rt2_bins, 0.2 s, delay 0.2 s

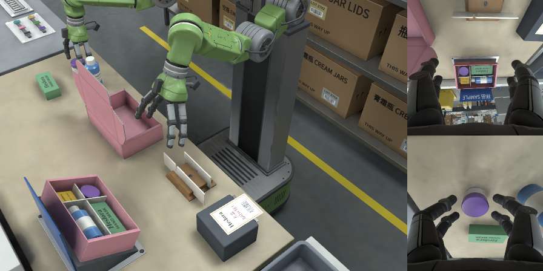R 500 -395 50, 17 0 -99, 1 100 0, 64, tips 18 -40 147, 18 40 146, -18 40 146, -18 -40 146. L 561 269 223, 42 6 -90, 0 100 7, 126, tips 18 74 147, 18 -74 147, -18 -74 147, -18 74 147. Base. Camera 961 962 977, -44 -56 -70, -78 62 0

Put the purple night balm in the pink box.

0 128 128 128 128 128 128 127 128 129 128 128 127 128 128 127 128 128 129 128 128 128 128 128 128 128 0 128 128 128 128 128 128 128 128 128 128 128 128 128 128 128
